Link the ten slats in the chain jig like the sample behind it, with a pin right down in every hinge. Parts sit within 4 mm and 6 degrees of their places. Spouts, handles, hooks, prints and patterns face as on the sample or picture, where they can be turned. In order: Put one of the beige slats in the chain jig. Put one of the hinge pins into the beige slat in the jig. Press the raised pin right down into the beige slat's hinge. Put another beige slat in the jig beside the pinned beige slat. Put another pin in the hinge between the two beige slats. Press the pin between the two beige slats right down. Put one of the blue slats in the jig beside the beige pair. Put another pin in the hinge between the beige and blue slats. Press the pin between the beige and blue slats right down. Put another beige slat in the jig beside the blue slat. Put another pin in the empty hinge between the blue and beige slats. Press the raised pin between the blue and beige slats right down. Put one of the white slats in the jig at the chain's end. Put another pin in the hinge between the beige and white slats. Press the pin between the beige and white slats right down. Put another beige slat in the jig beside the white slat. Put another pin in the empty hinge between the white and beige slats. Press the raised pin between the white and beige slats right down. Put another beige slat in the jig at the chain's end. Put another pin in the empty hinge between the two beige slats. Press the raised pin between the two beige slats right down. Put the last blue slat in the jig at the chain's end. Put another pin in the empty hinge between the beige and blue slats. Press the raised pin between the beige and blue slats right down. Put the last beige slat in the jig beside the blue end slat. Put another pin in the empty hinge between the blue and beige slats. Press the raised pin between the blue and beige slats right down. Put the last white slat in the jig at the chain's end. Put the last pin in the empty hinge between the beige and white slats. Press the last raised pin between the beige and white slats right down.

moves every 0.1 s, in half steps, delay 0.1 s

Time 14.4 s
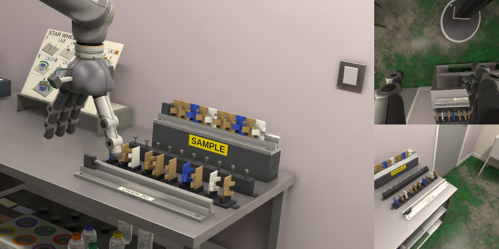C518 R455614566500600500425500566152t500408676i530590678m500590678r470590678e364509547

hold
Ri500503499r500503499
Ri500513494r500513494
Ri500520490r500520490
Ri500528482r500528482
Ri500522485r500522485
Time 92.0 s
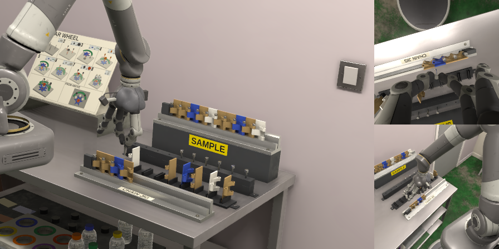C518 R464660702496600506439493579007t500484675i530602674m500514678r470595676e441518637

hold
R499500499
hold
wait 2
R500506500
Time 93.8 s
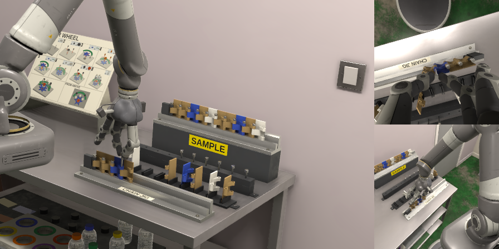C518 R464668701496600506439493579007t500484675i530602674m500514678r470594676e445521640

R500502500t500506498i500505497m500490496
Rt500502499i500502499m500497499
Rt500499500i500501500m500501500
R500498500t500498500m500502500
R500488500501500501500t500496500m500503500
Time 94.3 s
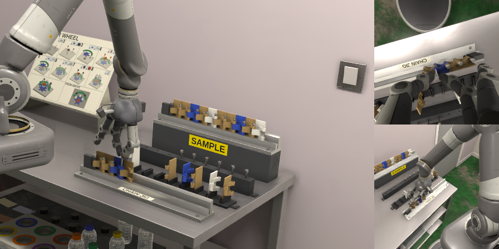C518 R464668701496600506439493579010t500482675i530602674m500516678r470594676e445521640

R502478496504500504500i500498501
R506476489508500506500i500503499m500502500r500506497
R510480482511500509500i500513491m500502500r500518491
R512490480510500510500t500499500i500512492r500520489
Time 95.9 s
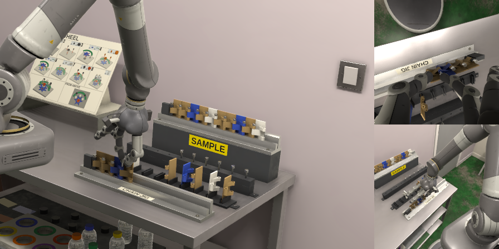C518 R466673696487598517441479577017t500479675i530622659m500519677r470624657e455525630

R499534499
R499528499i500502498
R499526499
R499526499
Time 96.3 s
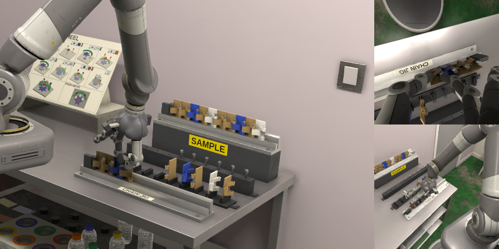C518 R466675696487597518440478577017t500479675i530623659m500519677r470624657e456527631

Rm500503504
hold
Rm500503505
hold
R499510499
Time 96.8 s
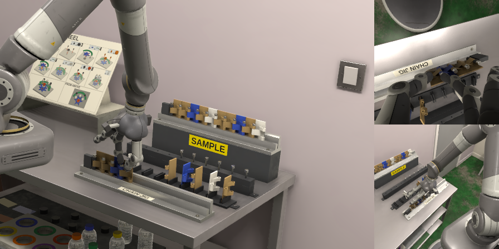C518 R466675696487597519440477577017t500479675i530623659m500519677r470624657e457527630

R499494499493502498500m500504505
R499468501494504500500
R497446506496510498500m500502501
R501454513499530499500i500503497m500498498
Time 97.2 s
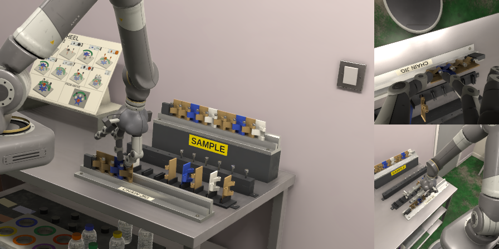C518 R466668696488598517444479580021t500479675i530622659m500523681r470624657e451522629

R502478523499550499500m500497497
R505494534497566500500
R503498538497576500500
R504500535499578499500
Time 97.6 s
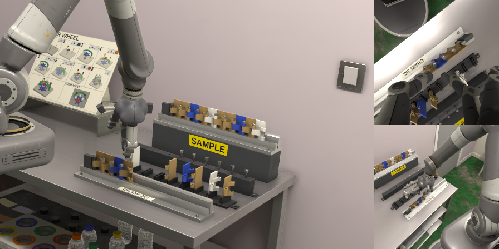C518 R467665703497598519487481597018t500479675i530622659m500520679r470624657e442518637

R504500533499572499500
R505500534500570500500
R505500534500570500500
R504500535499568499500
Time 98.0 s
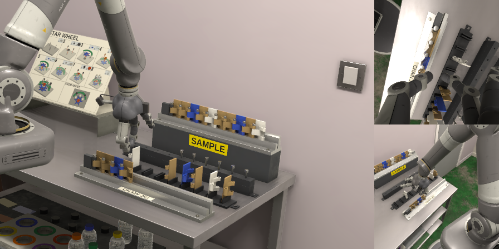C518 R468665710507598517540482590018t500479675i530622659m500520679r470624657e433518649

R502500534499568499500
R504500535499572499500
R505500537500576500500
R505500540499580501500
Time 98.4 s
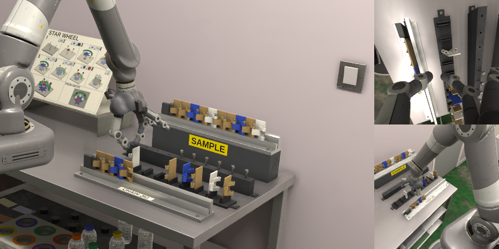C518 R469665718514598510581482555018t500479675i530622659m500520679r470624657e424520661

R505500543499584501500
R506500544499586499500
R506500544500586500500
R508500543500586500500
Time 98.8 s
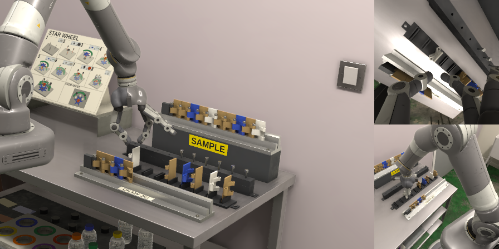C518 R471665727516599499598484494018t500479675i530622659m500520679r470624657e416526675

R509506538500578500500
R505514534500566500500
R502526523500546500500
R503542511500524500500
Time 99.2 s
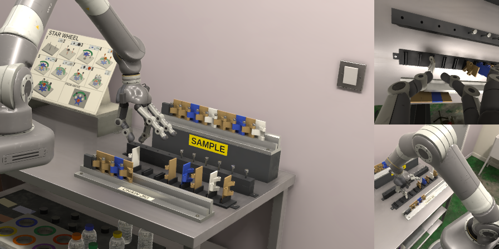C518 R472668734513599491583484447018t500479675i530622659m500520679r470624657e413535685

R503544503501508501500
R503530500
R500514497
hold
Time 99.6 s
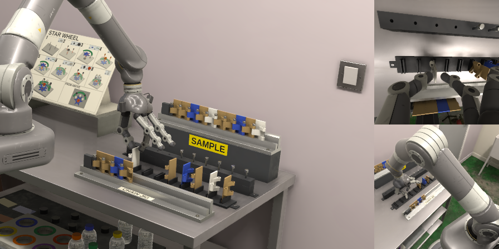C518 R472675735512599491581485444018t500479675i530622659m500520679r470624657e414539689

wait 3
R500500500
hold
hold
R501500501t500504501i500503498m500494500
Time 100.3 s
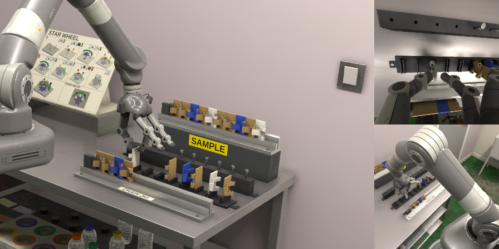C518 R472675735512599491582485444018t500479675i530622659m500520679r470624657e414539689

R501502501500500497500
Rt500504500m500494499
R499502499t500505500m500494500
R500502500t500506500m500494500
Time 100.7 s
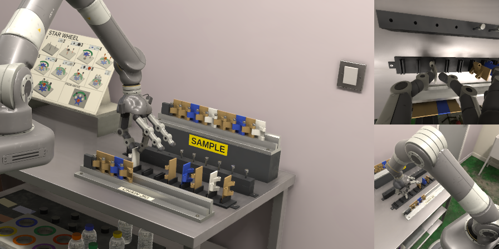C518 R472676735514599491581484444007t500483676i530624657m500513678r470624657e414539689

Rm500495500
R500502500t500505500m500495500
Rt500504498i500499501m500492496r500499501
R500496500t500513494i500494505m500478489r500496504
R500486500t500521488i500493506m500466479r500493506
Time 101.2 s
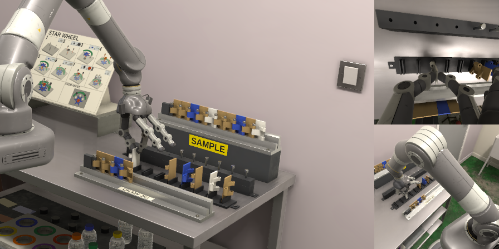C518 R472676735514599491581484444000t500487676i530624657m500510679r470624657e414539689

R500464500t500523488i500492506m500464478r500492506
R499448496500498500500t500523488i500492506m500464478r500492506
R492446486500490500500i500492506r500492506
R481456471499478501500i500492505r500492505
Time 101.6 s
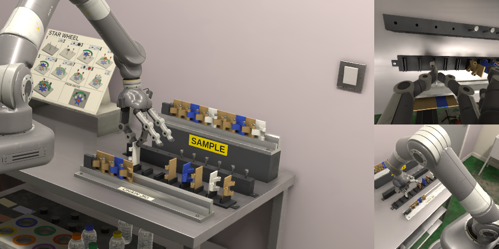C518 R472668734514599492582484446000t500489675i530615665m500509678r470615664e412533684

R471474453499462501500i500492505r500492505
R467488437500448500500i500492505r500492505
R486494433500438500500i500492505r500492505
R513496435499434501500i500492505r500492505
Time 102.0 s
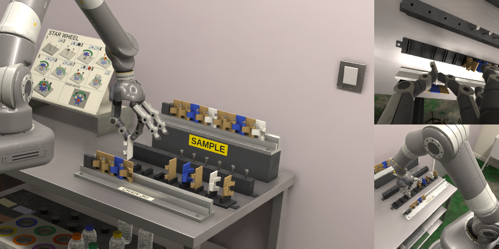C518 R466663723516599497595484475000t500489675i530605671m500509678r470606671e411523671

R541498439499432501500i500492504r500491504
R556500440499430501500
R558498445499432501500
R556498449499436501500i500497501r500498501
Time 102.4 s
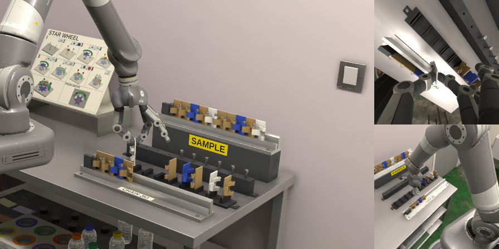C518 R475662710515599504595484527000t500489675i530597675m500509678r470596675e422518659

R546500447499438501500
R532504444499438501500
R511504445500444500500
R490504449500456500500
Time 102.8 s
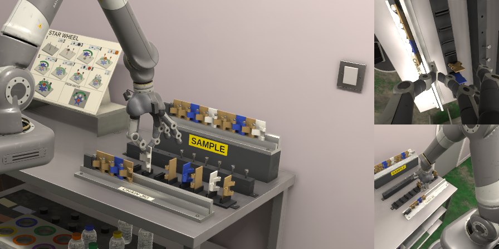C518 R484663699511599510572485568000t500489675i530594676m500509678r470595676e431517648

R481504463500470500500
R485504478500482500500
R493502490499492501500
hold
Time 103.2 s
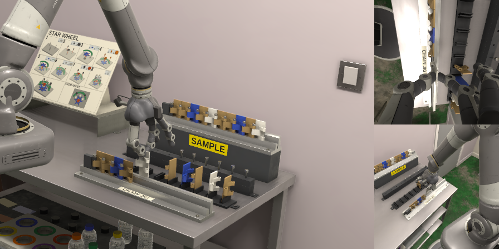C518 R480663692509599512556485581000t500489675i530594676m500509678r470594676e432515643

hold
R500500500500500500500
hold
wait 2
R500504503501500501500
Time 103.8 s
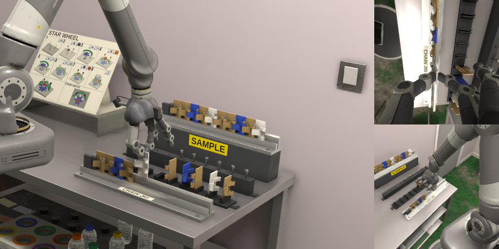C518 R480663691509599511556486581000t500489675i530594676m500509678r470594676e432515643

R498510504
R498516504
R499518501
R500522500
